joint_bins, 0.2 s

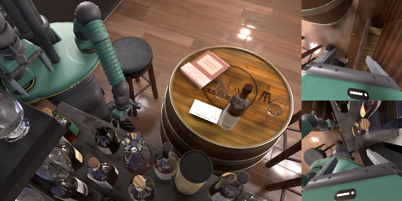R joints -6 -3 8 78 1 105 -4, 359 -119 547, 0 0 -100, 31 -95 0, 110. L joints -8 35 3 107 12 33 23, 500 83 134, 7 -16 -99, 38 -91 17, 110. Torso joints 491. Base. Camera 979 -85 1172, -41 30 -86, 64 77 -4

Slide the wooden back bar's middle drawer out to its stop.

128 128 128 128 128 128 128 255 128 130 128 128 128 126 128 255 128 128 128 128
